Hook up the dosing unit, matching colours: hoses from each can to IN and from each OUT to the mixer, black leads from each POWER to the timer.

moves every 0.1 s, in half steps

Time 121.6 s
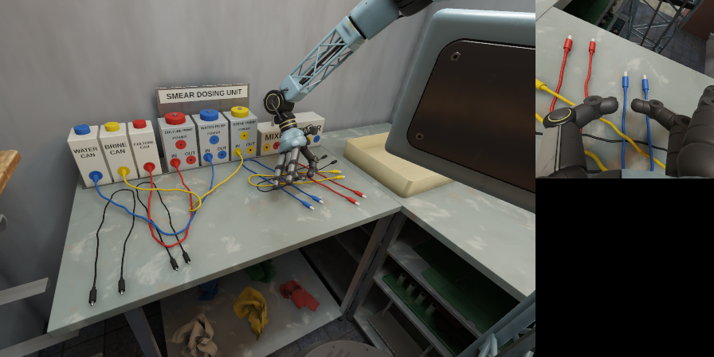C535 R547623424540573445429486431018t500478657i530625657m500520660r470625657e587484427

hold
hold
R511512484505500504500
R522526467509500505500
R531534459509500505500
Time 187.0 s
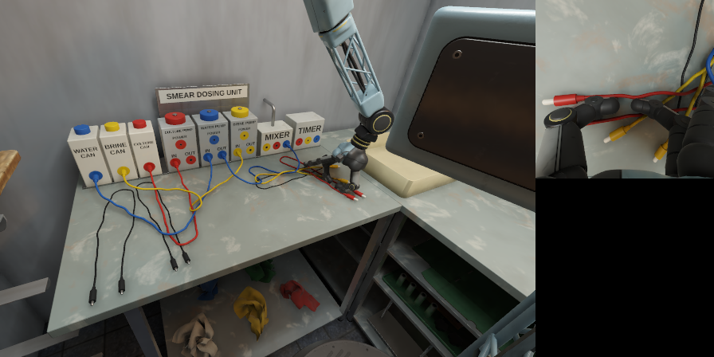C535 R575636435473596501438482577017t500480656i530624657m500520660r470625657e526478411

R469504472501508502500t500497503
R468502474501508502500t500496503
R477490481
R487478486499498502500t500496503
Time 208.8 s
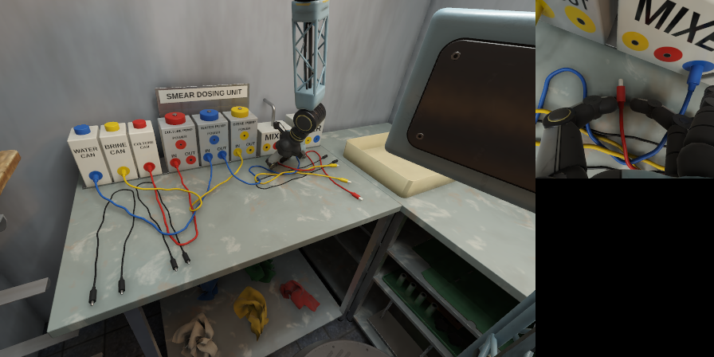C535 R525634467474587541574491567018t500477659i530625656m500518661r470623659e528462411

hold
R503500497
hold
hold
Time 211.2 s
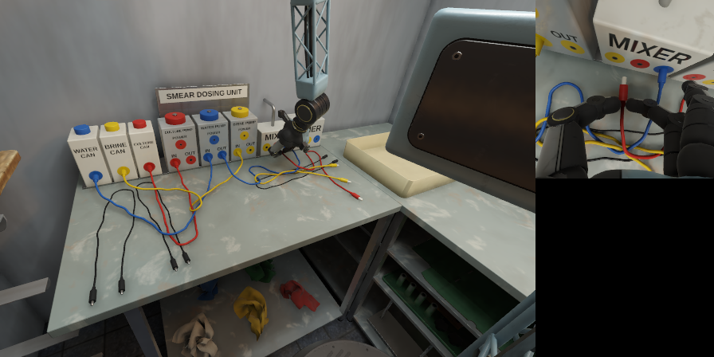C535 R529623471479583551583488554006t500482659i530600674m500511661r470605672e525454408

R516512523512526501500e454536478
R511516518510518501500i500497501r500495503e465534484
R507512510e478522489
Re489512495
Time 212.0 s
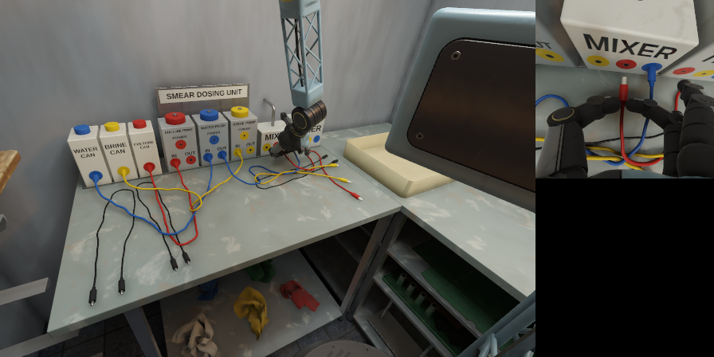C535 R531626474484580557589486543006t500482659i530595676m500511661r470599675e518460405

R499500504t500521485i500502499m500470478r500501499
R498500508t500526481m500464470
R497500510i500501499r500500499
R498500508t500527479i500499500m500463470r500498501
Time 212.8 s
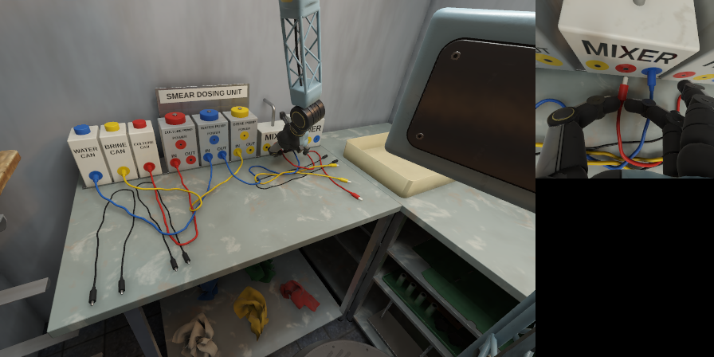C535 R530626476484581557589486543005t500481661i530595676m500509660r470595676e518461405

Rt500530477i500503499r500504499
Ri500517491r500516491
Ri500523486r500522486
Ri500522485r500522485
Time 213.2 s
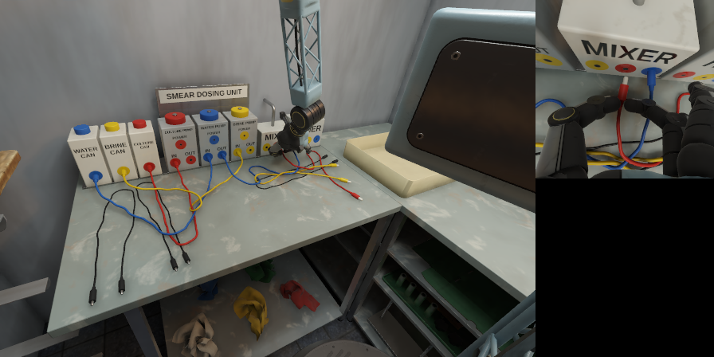C535 R530626476484580557589486543005t500481662i530612667m500509660r470611667e518461405

Ri500518486r500516488
Rr500510492
Rr500507495
hold
hold
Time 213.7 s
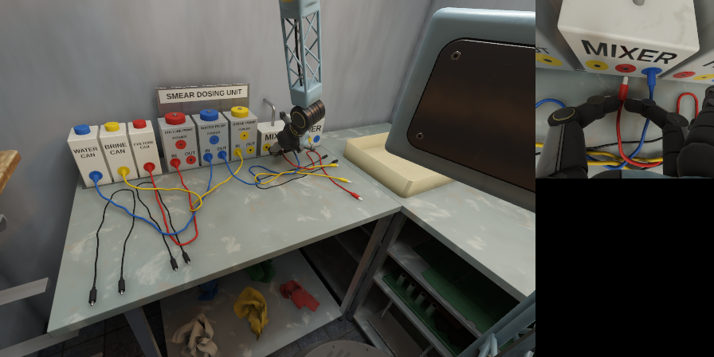C535 R530626476484580557589486543005t500481662i530626656m500509660r470626656e518461405

hold
R494498507487500494500
R489494516476500489500
R490492520481498492500
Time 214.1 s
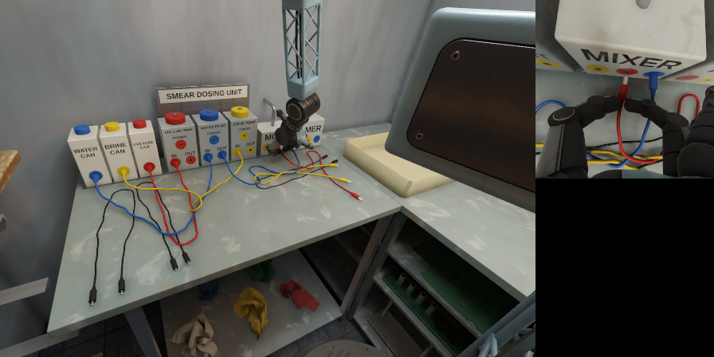C535 R529626477488586550589487545005t500481662i530626655m500509660r470626655e522457407

R496496515
R493498508
R493498510
R501498511
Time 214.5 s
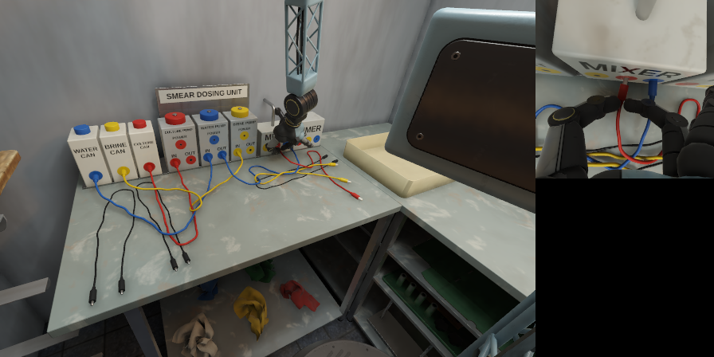C535 R528625480488587547588487546004t500481662i530626655m500508659r470626655e525456409

R505500512
R502498515
R499500510
R498498508
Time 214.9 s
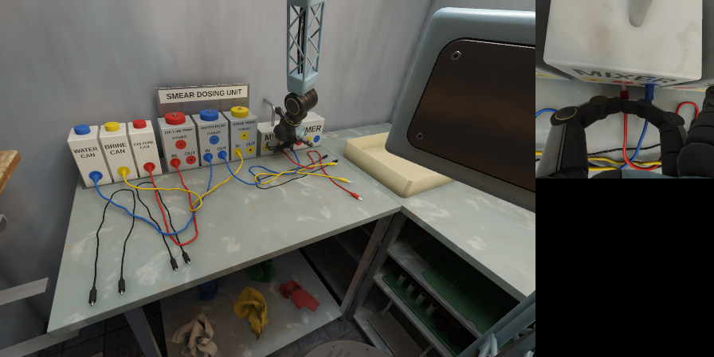C535 R528625482488587547588487545000t500486659i530626655m500502656r470626655e527456410

R498500506
R498500506
hold
hold
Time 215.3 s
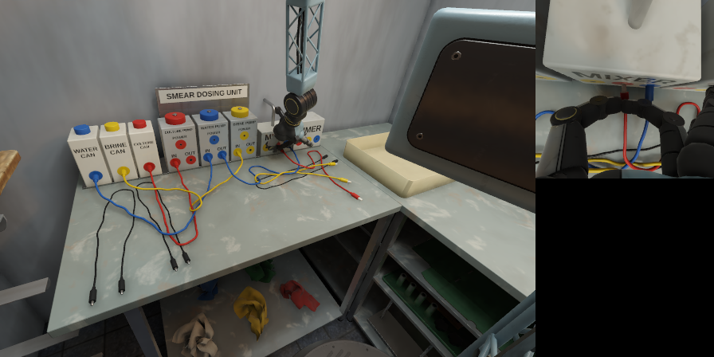C535 R528625483489587548589487545000t500486659i530626655m500502656r470626655e527456410

hold
hold
hold
Rt500501499i500498502m500495497r500498501
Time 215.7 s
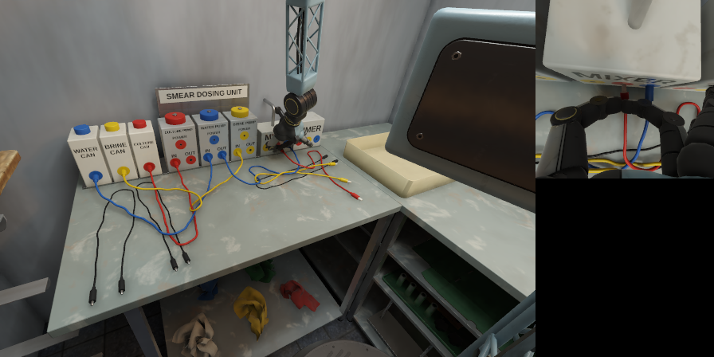C535 R528625483489587548589487544000t500486659i530626655m500502656r470626655e527456410

Rt500497499m500513504
Rt500493499m500517504r500499501
Rt500492499i500498502m500518504
Rt500494500
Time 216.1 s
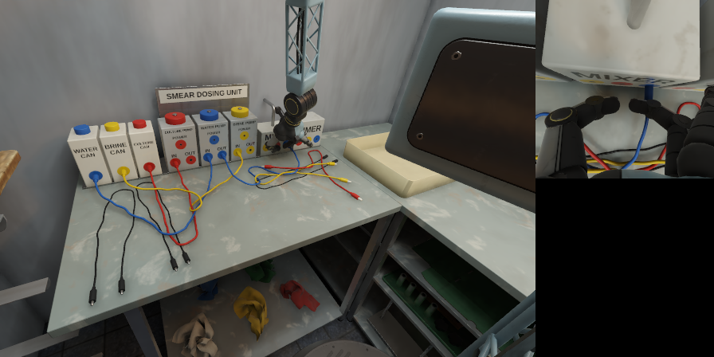C535 R528625483489587548589487544013t500480658i530625656m500516659r470625656e526456410

hold
Rm500501500
hold
R499500502
Rt500501500
R500500500m500499500
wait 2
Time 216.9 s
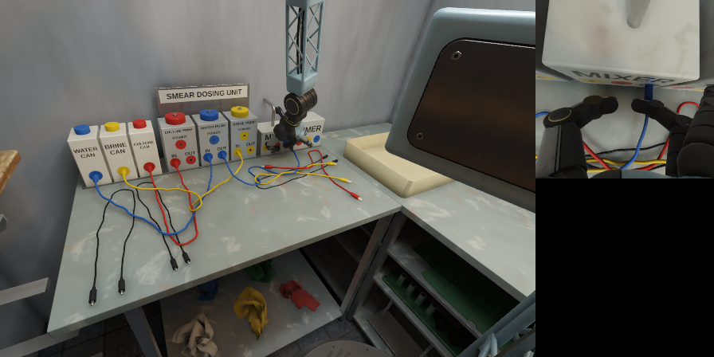C535 R528625482489587548589487545019t500478658i530625657m500520660r470625657e526456410

Ri500499501
hold
Ri500499500
Ri500498501
R501498498i500499500
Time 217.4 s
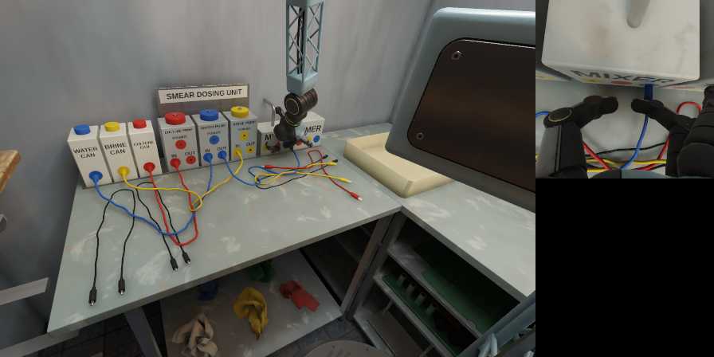C535 R528625482489587548588487545019t500478658i530625656m500520660r470625657e526456410

R503488484500494500500i500498502
R508476467502488501500i500497502
R509470446503478503500i500500501e500464492
R510470432505468504500i500501499e506468495
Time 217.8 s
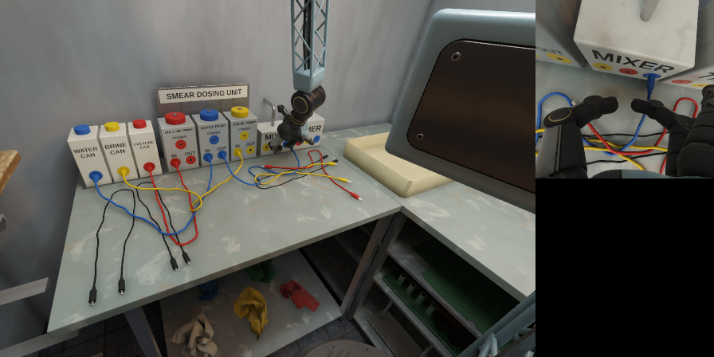C535 R530620474482586548583487555019t500478658i530624657m500520660r470625657e526451409

R506474429508458507500e516474503
R502482430508450507500e526490512
R494494434508448509500i500504496e528506517
R490504441505450510500i500505496e526518518
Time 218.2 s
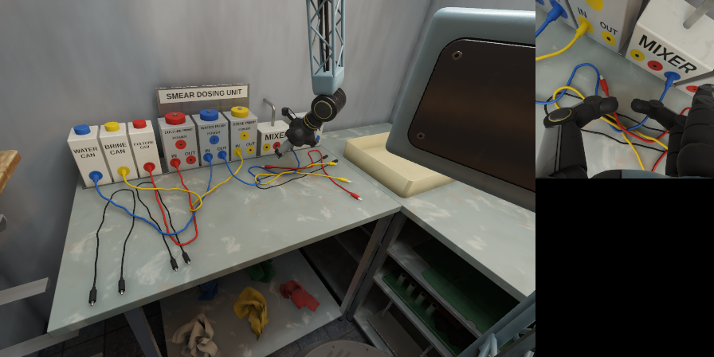C535 R529617459461582543558486580019t500478658i530620661m500520660r470625657e530448410

R489514451504460509500
R490518462502470507500i500504496
R494514477501484504500
R498506491501494502500i500501499
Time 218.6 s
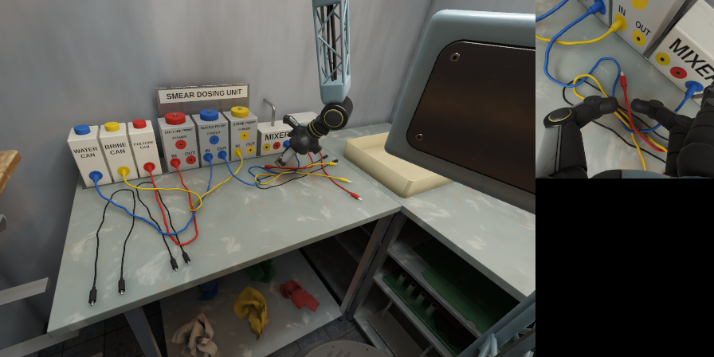C535 R527619452451579536543486589019t500478658i530625657m500520660r470625657e532453412

hold
R501502498
hold
hold
R490508505498510491500
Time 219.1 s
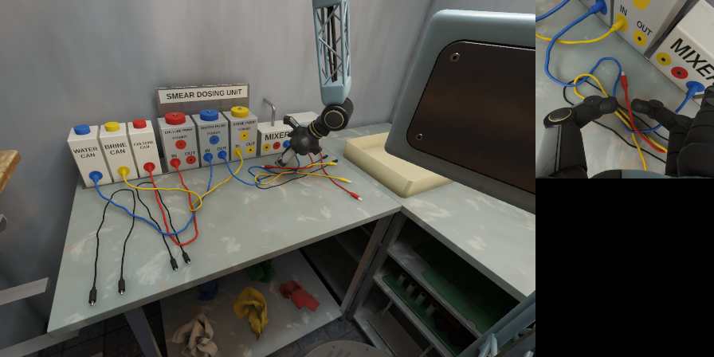C535 R527620452451579536543486589019t500478658i530625656m500520660r470625657e532453412

R480516513497522482500
R471520514495532476500
R471524514496536472500
R473526515496534472500e404514436
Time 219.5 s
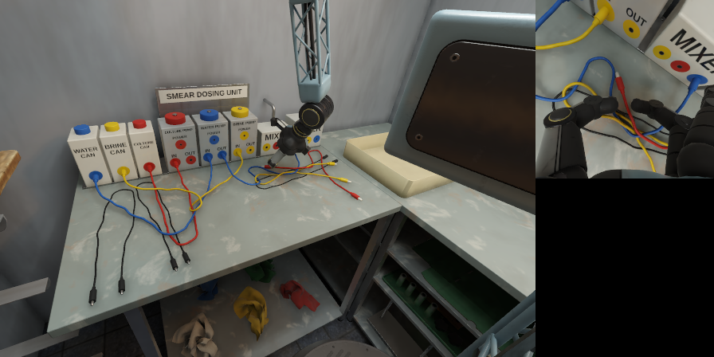C535 R522624455472586542558481579019t500478658i530625656m500520660r470625657e519453404

R475526514497530476500e417520442
R484528512499520483500e441530460
R495530511498510491500e466536480
R501526511499504496500e487526494
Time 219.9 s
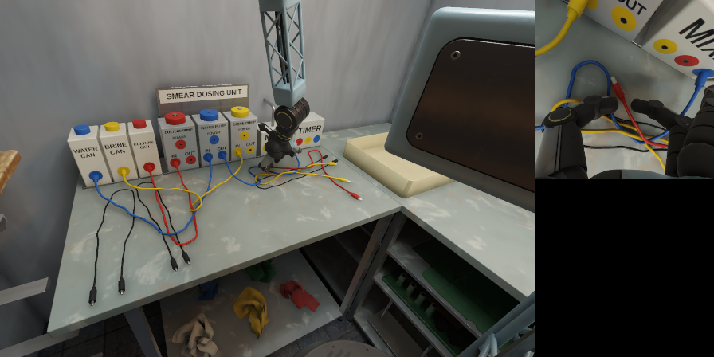C535 R519630458489590543567475570019t500478658i530625656m500520660r470625657e507458397

R504518509
R505508512502502499500
R509504513
R512502516500502500500
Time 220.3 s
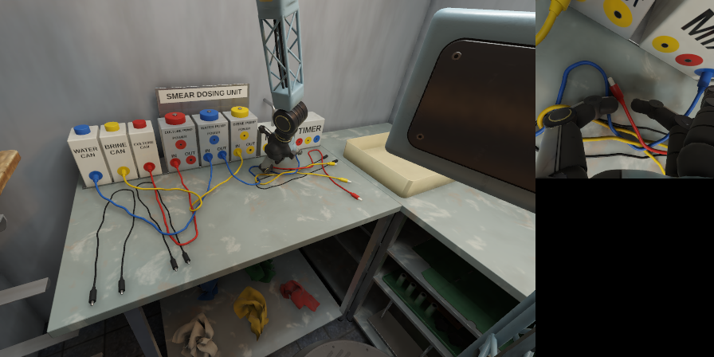C535 R520633460490590543568474569019t500478658i530625656m500520660r470625657e507461397

R513502518499502502500
R515500519501502504500t500501500
R514500517500502506500
R514502517497502510500
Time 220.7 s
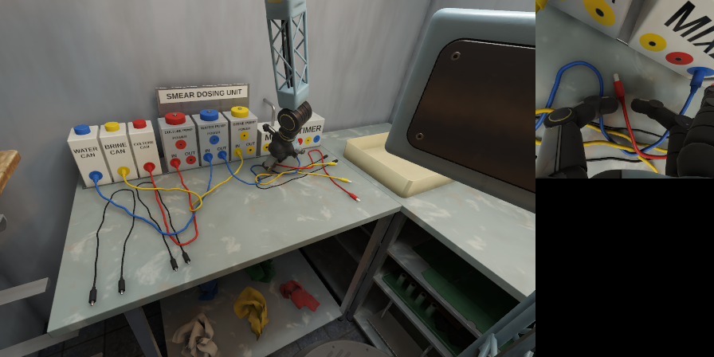C535 R523633464489589544569476568018t500478658i530625656m500520660r470625657e513461402

R514504515496500513500
R515504513495500517500
R511504512492502519500
R508502509494502515500
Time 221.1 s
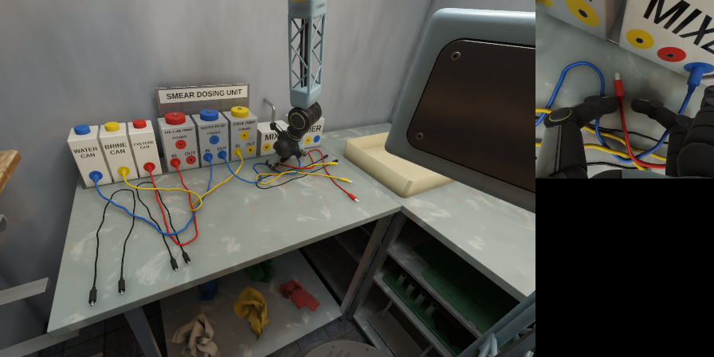C535 R526634467479589540572486568018t500478658i530625656m500520660r470625657e529460412

R505500506497500510500
hold
hold
hold
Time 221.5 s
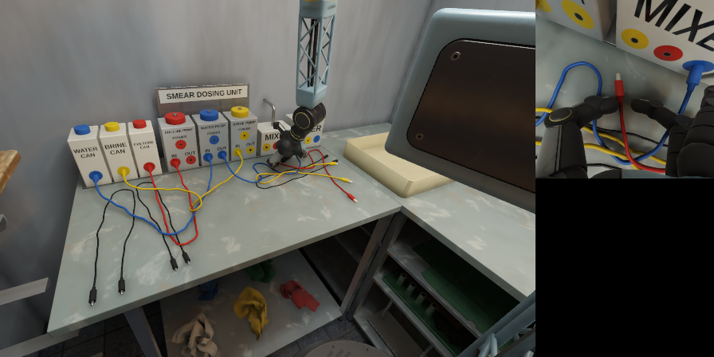C535 R526634467476589539573490568018t500478658i530625656m500520660r470625657e535460415

hold
R496498499
R492496500
R489496503e493496496
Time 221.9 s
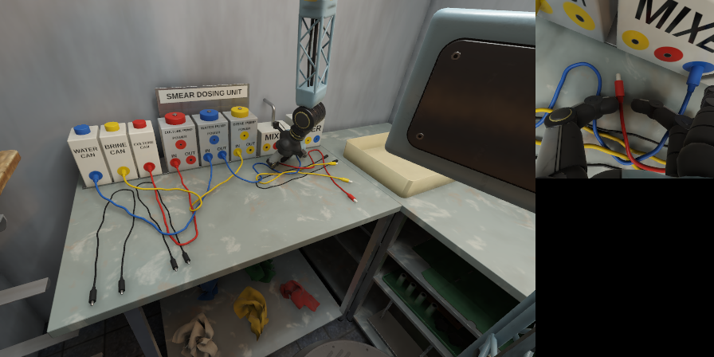C535 R526634467475589539573490568018t500479658i530625656m500520660r470625657e535460415

R490498507e498502499
R494498507
hold
hold
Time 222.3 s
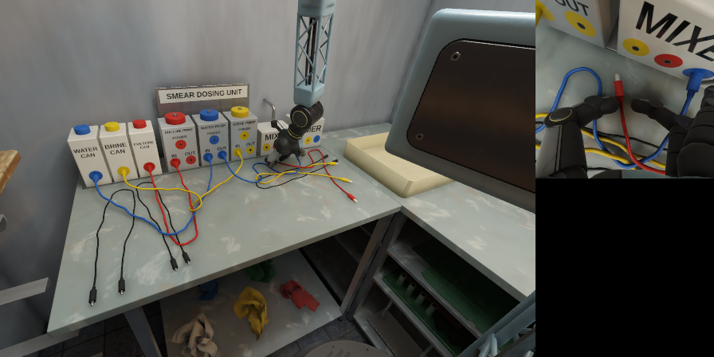C535 R524634468476589539573490568018t500479658i530625656m500520660r470625657e535459415

hold
hold
R499488498e497490497
R497476495e486478490
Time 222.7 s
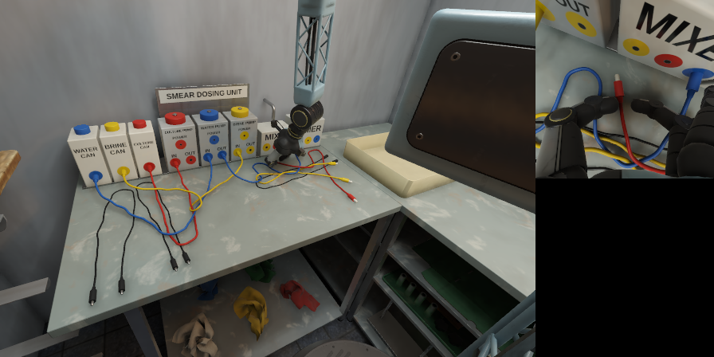C535 R524633468475589539573490568018t500479658i530625656m500520660r470625657e535458414

R492472483502502494500e454474472
R489474474505502489500e426478455
R488480476505502489500
R492488485504502493500
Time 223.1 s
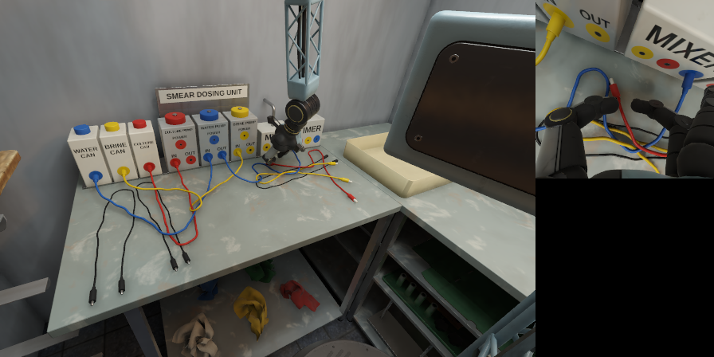C535 R522627465480589541573485567018t500479658i530625656m500520660r470625657e523454407

R498496493
hold
hold
R492510500502508499500
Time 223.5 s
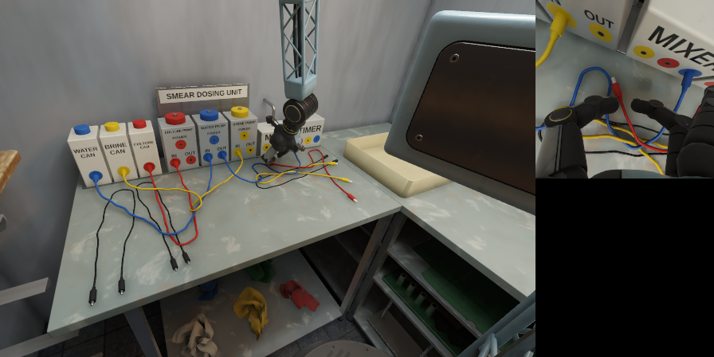C535 R522626463482589543573483566018t500479658i530625656m500520660r470625657e520453405

R483522501505516497500
R481526501505514497500
R486522504504510499500
R500518506502506501500
